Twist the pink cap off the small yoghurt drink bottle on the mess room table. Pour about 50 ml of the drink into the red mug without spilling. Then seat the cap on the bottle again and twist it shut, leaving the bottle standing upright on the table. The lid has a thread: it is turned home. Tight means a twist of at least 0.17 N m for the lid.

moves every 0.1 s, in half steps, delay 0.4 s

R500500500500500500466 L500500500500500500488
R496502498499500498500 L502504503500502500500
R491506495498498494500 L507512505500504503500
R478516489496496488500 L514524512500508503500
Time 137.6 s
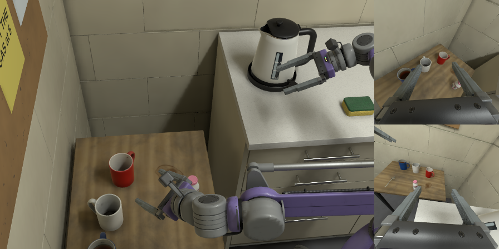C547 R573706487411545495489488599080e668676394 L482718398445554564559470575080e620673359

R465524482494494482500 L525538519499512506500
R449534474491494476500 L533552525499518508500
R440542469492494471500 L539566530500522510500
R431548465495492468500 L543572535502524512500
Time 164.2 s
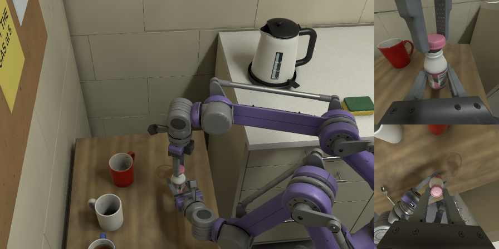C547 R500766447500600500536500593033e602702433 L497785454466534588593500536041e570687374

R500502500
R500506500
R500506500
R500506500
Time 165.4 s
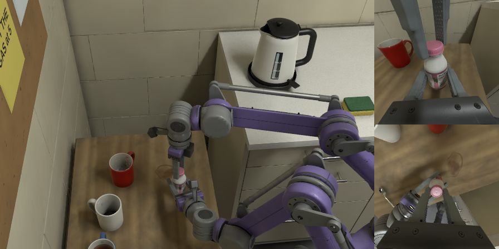C547 R500769447500600500536500593033e602702433 L497785454465534587593500537041e570687374

R499502498498576501500
R499502498500596500500
R499504498500604500500
R500504497498606501500
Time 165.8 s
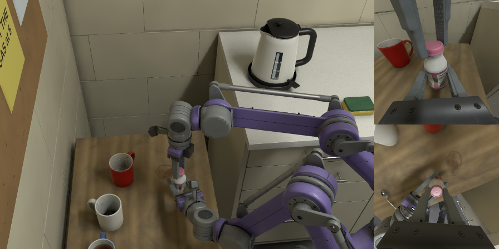C547 R500769447500600501547499588033e602702433 L497785454465534587593500537041e570687374

R502502499498606501500 L500498500500500500504
R500502500500606500500
R499504498500608500500
R499504498500608500500
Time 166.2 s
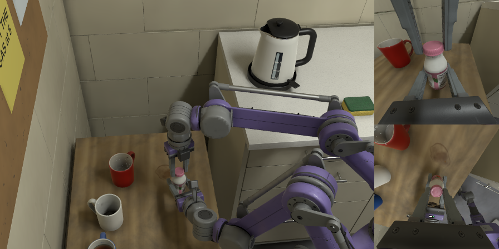C547 R500769447500600500594500535033e602702433 L497786454465534587593500537041e570687374

R500502500498606501500
R500502500498606501500
R500502500500606500500
R499504498500606500500
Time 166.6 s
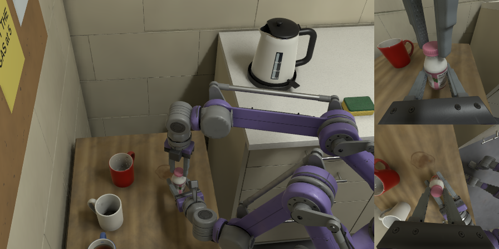C547 R500769447500600500590500456033e602702433 L497785454465534588593500537041e570687374

R499504498500606500500
R500502500500606500500
R500502500500606500500
R500502500500604500500
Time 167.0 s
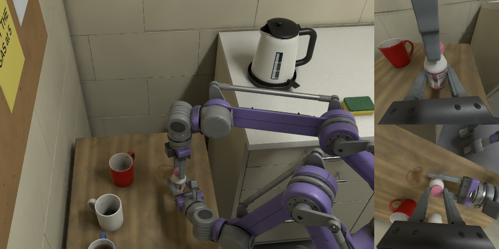C547 R500769447500600500530500405033e602702433 L497785454465534587593500537041e570687374

R500502500500604500500
R500502500500606500500
R500502500500606500500
R500502500500606500500
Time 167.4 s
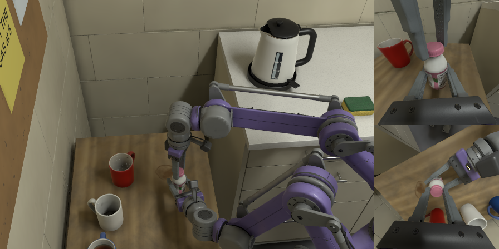C547 R500769447500600500461500408033e602702433 L497785454465534587593500537041e570687374

R500502500500606500500
R500502500500606500500
R500502500500606500500
R500502497500602500500
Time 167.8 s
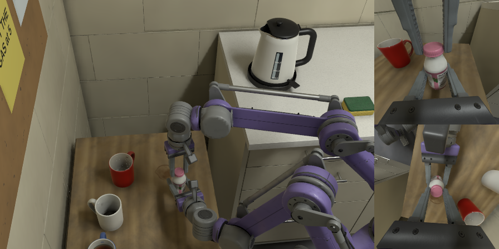C547 R499769447500600500403500474033e602702433 L497785454465534587593500537041e570687374

R500502497500588500500
R500502500500570500500
R502502499500542500500
hold
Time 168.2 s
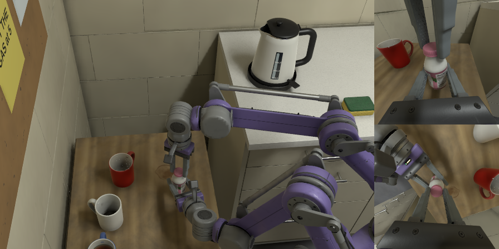C547 R499769447500600500414500551033e602702433 L497785454466534588593500536041e570687374

hold
hold
R503504498496502498514
hold
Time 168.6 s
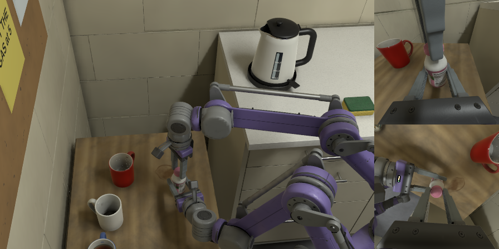C547 R499769447499600501442498581033e603702433 L497785454466534588593500536041e569687374

hold
R500500500499502498500
R500490500
R501478502501500502500
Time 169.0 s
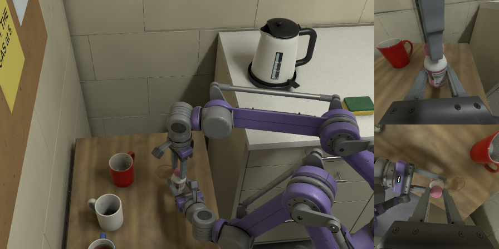C547 R499770447499600501442499582037e603702433 L497785454466534588593500536041e569687374

R502460506503500510500
R506442513505502522500
R511436520506502531500 L503502500
R512442521507502535500 L501506502499500498500
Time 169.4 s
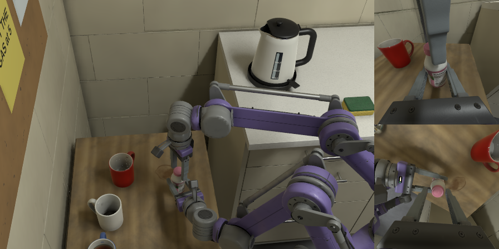C547 R500768447500600500443500582047e603702433 L497785454465534587593500537041e570687374

R510452523507502535500 L500512500
R511458524507502535500 L500518500497500500500
R510462523508502532500 L500520500
R511468520506502531500 L501520502
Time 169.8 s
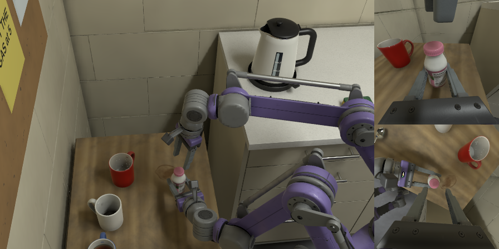C547 R501756450482598504445486582047e613692433 L497786454465534587593500537041e570687374

R508476514506502523500 L498516501497500500500
R505484509504500515500 L500510500
R501492504502500509500 L500506500
hold
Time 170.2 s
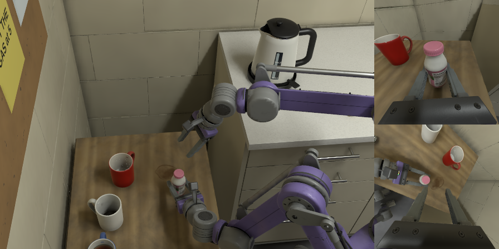C547 R503748455460591509451470582047e630681432 L497789454465535587593500537041e567689376

hold
hold
L500502500500500500527
hold
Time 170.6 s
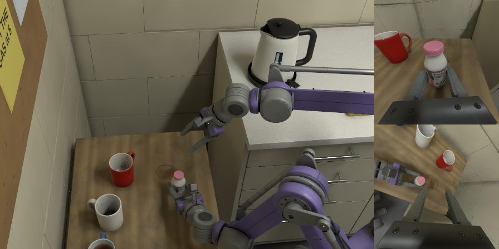C547 R505744457448585512457461581047e638678431 L497791454465536587593500537041e566690376

hold
hold
hold
hold
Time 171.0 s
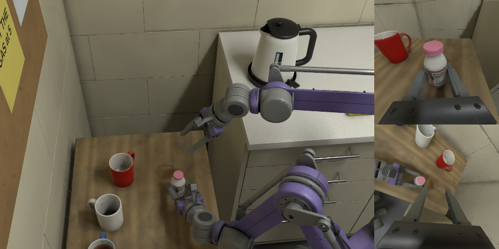C547 R504744457448585512457462581047e638678431 L497792454465536586593500537052e566690376

L502498496
L506494485
L512484467499500498500
L520470448496500498500
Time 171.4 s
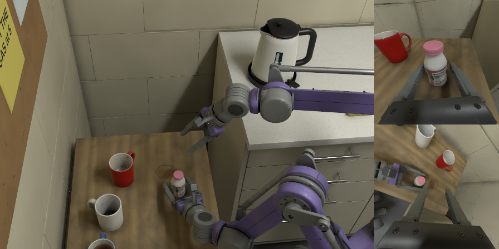C547 R504744457448585512456462581047e638678431 L497792454465536587593500537068e566690377

L526458439490500497500
L526448436485500494500
R501500502 L524446443482500494500
L520450454482500494500
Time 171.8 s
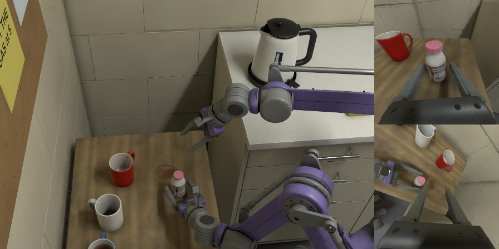C547 R504744457448585512456462581047e638678431 L499789449466537586593500537068e568688374

L512462467485500494500
L508474481491500495500
L503486490496500498500
hold
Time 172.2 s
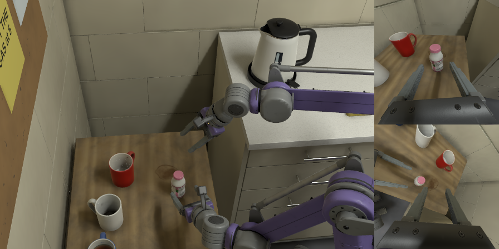C547 R504744457448585512456462581047e638678431 L504779437467547582593501537068e586677364

hold
hold
hold
hold
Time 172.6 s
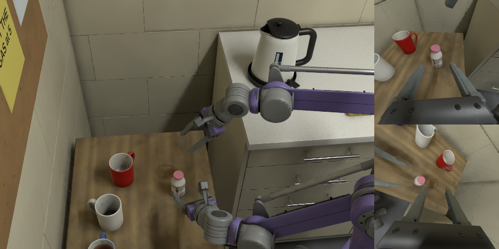C547 R504744457448585512456462581047e638678431 L506773432469555578593500537068e597674360

hold
hold
hold
hold
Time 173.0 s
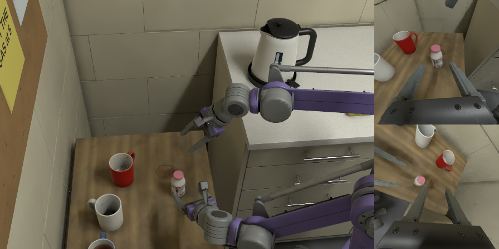C547 R504744457448585512456462581047e638678431 L506773432469554578593500537068e597674360

hold
hold
hold
hold
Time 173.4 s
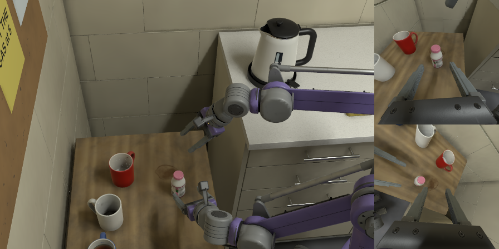C547 R504744457448585512456462581047e638678431 L506773432469554578593500537068e597674360

hold
hold
hold
hold
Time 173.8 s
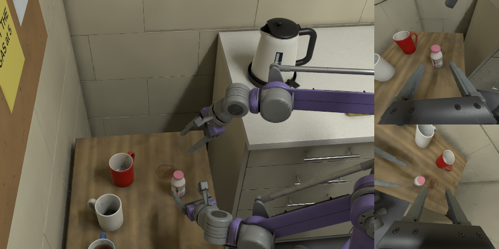C547 R504744457448585512456462581047e638678431 L506773432469554578593500537068e597674360

hold
hold
hold
hold
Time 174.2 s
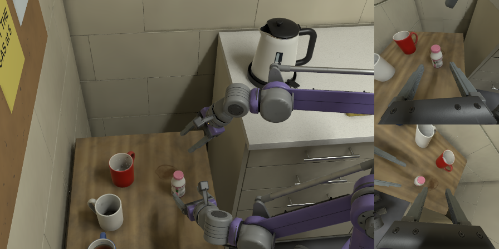C547 R504744457448585512456462581047e638678431 L506773432469554578593500537068e597674360

done
